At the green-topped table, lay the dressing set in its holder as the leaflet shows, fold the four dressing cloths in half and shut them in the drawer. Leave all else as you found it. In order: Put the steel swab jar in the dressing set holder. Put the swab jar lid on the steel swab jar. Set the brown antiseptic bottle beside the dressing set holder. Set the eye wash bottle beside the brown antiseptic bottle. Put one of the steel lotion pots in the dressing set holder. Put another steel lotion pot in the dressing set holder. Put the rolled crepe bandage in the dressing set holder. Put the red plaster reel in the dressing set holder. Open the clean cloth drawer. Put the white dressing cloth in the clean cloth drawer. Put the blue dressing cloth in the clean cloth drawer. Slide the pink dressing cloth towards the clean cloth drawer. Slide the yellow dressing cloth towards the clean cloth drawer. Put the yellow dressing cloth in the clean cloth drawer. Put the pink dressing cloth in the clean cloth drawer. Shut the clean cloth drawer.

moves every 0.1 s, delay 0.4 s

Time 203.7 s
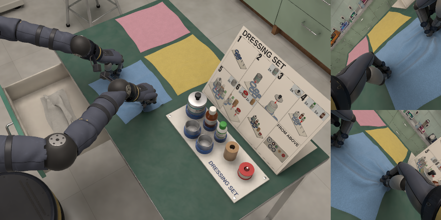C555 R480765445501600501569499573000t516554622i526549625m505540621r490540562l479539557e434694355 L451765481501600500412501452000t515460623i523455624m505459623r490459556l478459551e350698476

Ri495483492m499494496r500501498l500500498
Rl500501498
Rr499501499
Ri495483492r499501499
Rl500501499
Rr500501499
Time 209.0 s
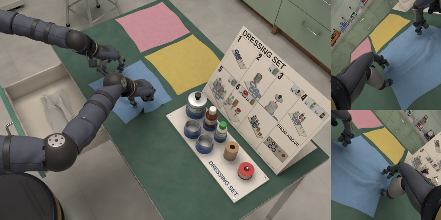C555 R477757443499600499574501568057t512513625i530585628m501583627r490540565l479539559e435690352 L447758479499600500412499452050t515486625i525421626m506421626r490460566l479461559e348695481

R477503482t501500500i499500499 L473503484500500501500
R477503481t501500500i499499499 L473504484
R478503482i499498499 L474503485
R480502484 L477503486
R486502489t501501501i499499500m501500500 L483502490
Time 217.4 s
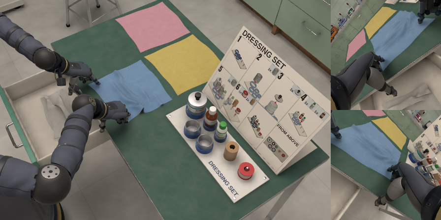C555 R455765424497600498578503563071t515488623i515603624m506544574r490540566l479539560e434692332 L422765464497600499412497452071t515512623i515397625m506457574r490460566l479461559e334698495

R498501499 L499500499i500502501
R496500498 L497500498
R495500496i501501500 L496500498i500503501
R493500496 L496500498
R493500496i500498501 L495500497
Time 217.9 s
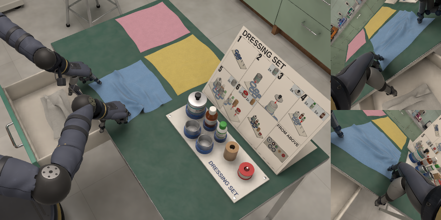C555 R455765424497600498578503563072t515488623i515606623m506544574r490540566l479539560e434692332 L422765464497600498412497452074t515512623i515391622m506457574r490460566l479461559e334698495

R492501496 L495500497
R493501496i500497501 L495500498i501502501
R493500496i500496501 L496500498e499497502
R493500495 L496500497
R493500495i500496502 L496500497
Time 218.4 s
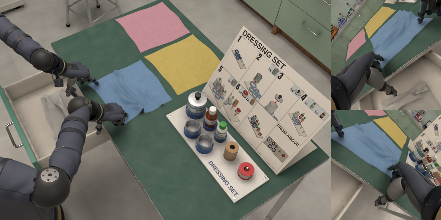C555 R452765422497600498578503563073t515488623i515609623m506544574r490540566l479539560e433692330 L420765462497600498412497452072t515512623i515394623m506457574r490460566l479461559e333698495

R493501496 L495500498
R493501496i500496502 L495500498
R493500496i501495502 L495501497
R494500497i501494502 L496501498i499502500
R496501497 L497500498
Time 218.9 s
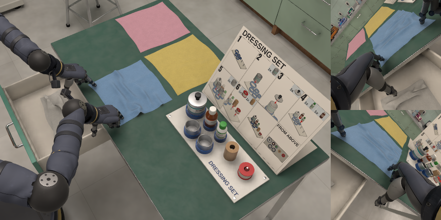C555 R448765420497600498578503563073t515488623i515607623m506544574r490540566l479539560e433692328 L417765461497600499412497452072t515512623i516394624m506457574r490460566l479461559e332697496

hold
hold
hold
Ri501500500
Li501500500
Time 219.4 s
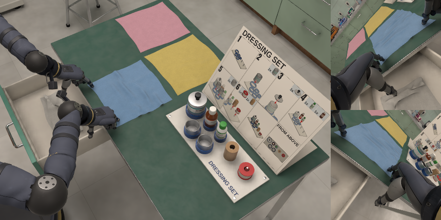C555 R446765418498600498578503563071t515488623i515603624m506544574r490540566l479539560e433692326 L415765460497600499412497452071t515512623i515396624m506457574r490460566l479461559e331698497

Ri500501500
Li501502500
Ri500501500 Li500504501
Li500505501
Li500505502
Li500506502
Li500506502
Ri500499500 L500501500i500507502
hold
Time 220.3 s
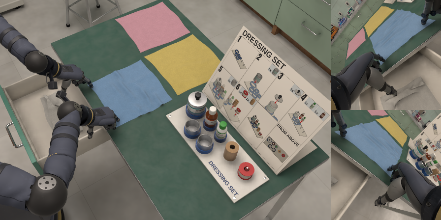C555 R445765418497600498578503563072t515488623i515606624m506544574r490540566l479539560e432693326 L415765460497600499412497452070t515512623i515399624m506457574r490460566l479461559e331698497

Li500506501
hold
hold
Li501503500
hold
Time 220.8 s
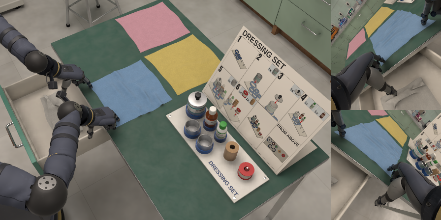C555 R445765418497600498578503563072t515488623i515606623m506544574r490540566l479539560e432693326 L416765460498600499412497452068t515512623i515403626m506457574r490460566l479461559e331698497

Li501502501
hold
Li501503501
Ri500498500
Ri500496501 Li501502500
Ri500495501
Ri500494502 Li501501500
Ri500492502
R499501500i500491503
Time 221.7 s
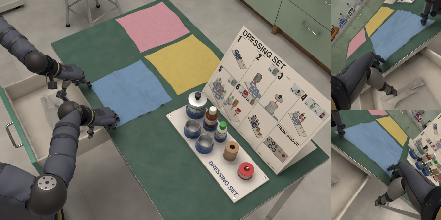C555 R445765418497600498578503563072t515488623i515606623m506544574r490540566l479539560e433693326 L416765460498600499412497452067t515512623i515405626m506457574r490460566l479461559e331698497

Ri500490503 Li501502501
Ri501490503
Ri501489502
R499499500i501490502 L500499500
R499496500 L501496501
R501495501 L504494503
R503494503i501500500 L508493505i499493498
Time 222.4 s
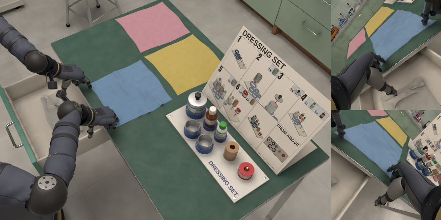C555 R445765418498600498578503563069t515488623i515601625m506544574r490540566l479539560e433693326 L415765460498600499412497452067t515512623i516404626m506457574r490460566l479461559e331698497

R504495504i500511498 L510495506i499490497
R505498505i499513497 L511498507i499490497
R505502504i499511497 L510501506
R503504503 L507503505
R501506501e501499504 L503506502i500499500
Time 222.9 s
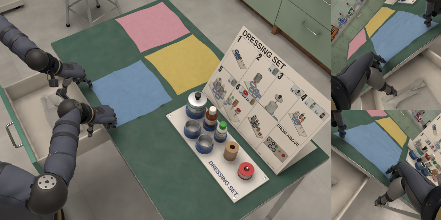C555 R446763419497600498578504563065t515488623i516592627m506544574r490540566l479539560e433692326 L417763461497600498412497452067t515512623i516405626m506457574r490460566l479461559e332697497

R500506500 L501507500
R500505500 L500506500
R500505500 L500504500e501499499
L500503500
Ri501500500
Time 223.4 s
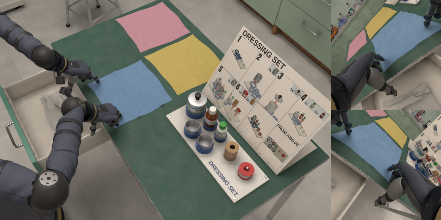C555 R448764420497600498578504563072t515488623i515605623m506544574r490540566l479539560e433692328 L421764464497600498412496452072t515512623i515395623m506457574r490460566l479461559e333697495

hold
hold
hold
hold
R499503499 L499502500
